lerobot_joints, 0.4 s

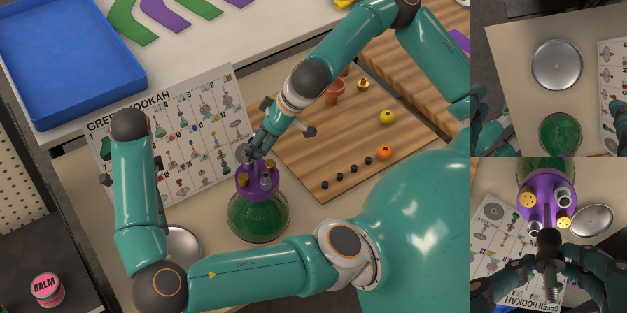R joints 150 34 -77 104 -85 78 164, 414 144 306, 39 26 -88, -54 84 1, 24, tips 0 -20 146, 12 21 147, -12 20 146. L joints 131 103 -81 103 -70 103 10, 453 404 274, 1 0 -100, 93 -36 1, 126, tips 0 75 145, 12 -74 147, -12 -74 147. Torso joints 348. Base. Camera -228 661 1231, 53 -37 -76, -63 -78 -5
{"right_j1.pos": 149.7, "right_j2.pos": 34.1, "right_j3.pos": -76.7, "right_j4.pos": 104.4, "right_j5.pos": -84.6, "right_j6.pos": 78.1, "right_j7.pos": 163.7, "right_grip.pos": 19, "right_thumb_x.pos": 0.0, "right_thumb_y.pos": -20.3, "right_thumb_z.pos": 145.5, "right_index_x.pos": 11.5, "right_index_y.pos": 20.9, "right_index_z.pos": 146.7, "right_middle_x.pos": -11.5, "right_middle_y.pos": 19.7, "right_middle_z.pos": 146.1, "left_j1.pos": 131.3, "left_j2.pos": 103.1, "left_j3.pos": -81.3, "left_j4.pos": 103.1, "left_j5.pos": -70.4, "left_j6.pos": 103.2, "left_j7.pos": 9.8, "left_grip.pos": 100, "left_thumb_x.pos": 0.0, "left_thumb_y.pos": 75.1, "left_thumb_z.pos": 145.4, "left_index_x.pos": 11.5, "left_index_y.pos": -74.0, "left_index_z.pos": 146.6, "left_middle_x.pos": -11.5, "left_middle_y.pos": -74.0, "left_middle_z.pos": 146.6, "t1.pos": 348.3, "forward.pos": 0.0, "left.pos": 0.0, "turn_left.pos": 0.0}

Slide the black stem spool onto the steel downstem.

{"right_j1.pos": 144.5, "right_j2.pos": 32.4, "right_j3.pos": -81.1, "right_j4.pos": 110.0, "right_j5.pos": -92.8, "right_j6.pos": 73.8, "right_j7.pos": 170.1, "right_grip.pos": 7, "right_thumb_x.pos": 0.0, "right_thumb_y.pos": -7.1, "right_thumb_z.pos": 141.1, "right_index_x.pos": 11.5, "right_index_y.pos": 9.8, "right_index_z.pos": 143.2, "right_middle_x.pos": -11.5, "right_middle_y.pos": 9.1, "right_middle_z.pos": 142.7, "left_j1.pos": 131.3, "left_j2.pos": 103.1, "left_j3.pos": -81.3, "left_j4.pos": 103.1, "left_j5.pos": -70.4, "left_j6.pos": 103.2, "left_j7.pos": 9.8, "left_grip.pos": 100, "left_thumb_x.pos": 0.0, "left_thumb_y.pos": 75.1, "left_thumb_z.pos": 145.4, "left_index_x.pos": 11.5, "left_index_y.pos": -74.0, "left_index_z.pos": 146.6, "left_middle_x.pos": -11.5, "left_middle_y.pos": -74.0, "left_middle_z.pos": 146.6, "t1.pos": 348.3, "forward.pos": 0.0, "left.pos": 0.1, "turn_left.pos": 0.0}
